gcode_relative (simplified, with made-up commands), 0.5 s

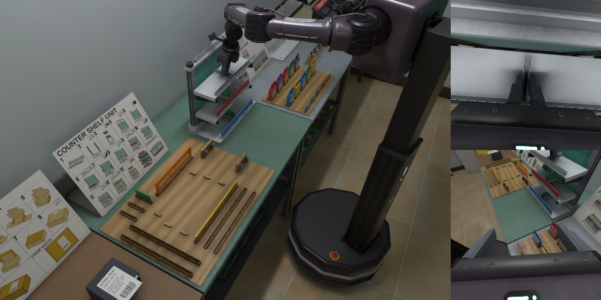R 417 -186 314, 11 84 -54, 99 -14 0, 110. L 627 232 261, 19 5 -98, 24 -97 0, 12. Base. Camera -360 1251 1137, 50 -52 -69, -72 -69 0

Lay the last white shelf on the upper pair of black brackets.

T2 G91 G1 X2.2 Y-1.6 Z-7.6 A0.0 B0.0 C0.0 S0.0
